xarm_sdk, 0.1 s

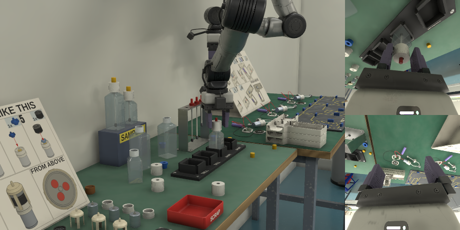R 196 -193 282, 0 0 -100, 0 -100 0, 94. L 159 233 115, 0 0 -100, -95 -33 0, 43. Base. Camera 65 1759 479, 15 -96 -21, -99 -15 -2
right.set_servo_cartesian([196.1, -193.1, 281.6, -180.0, 0.0, 0.0])
right.set_gripper_position(850)
left.set_servo_cartesian([158.6, 233.4, 114.7, 180.0, 0.2, -70.9])
left.set_gripper_position(389)
base.move(0.0, 0.0, 0.0)

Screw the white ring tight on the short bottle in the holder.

right.set_servo_cartesian([196.1, -193.3, 281.6, -180.0, 0.0, 0.0])
left.set_servo_cartesian([158.1, 233.2, 114.4, 179.9, 0.2, -41.4])
